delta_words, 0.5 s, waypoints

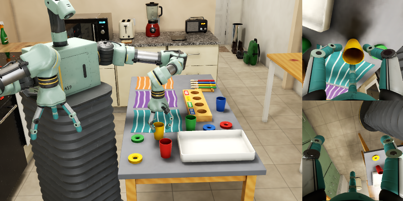R -334 487 900, 0 100 0, 67 0 74, 142, tips 0 -82 147, 71 41 147, -71 41 147. L 15 678 1229, 0 100 0, -59 0 -81, 59, tips 0 38 147, 33 -19 147, -33 -19 147. Base. Camera 739, -1 41 91, 100 3 0

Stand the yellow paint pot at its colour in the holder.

L right 0 close 28t500491500i494504500m509505500 B500500500
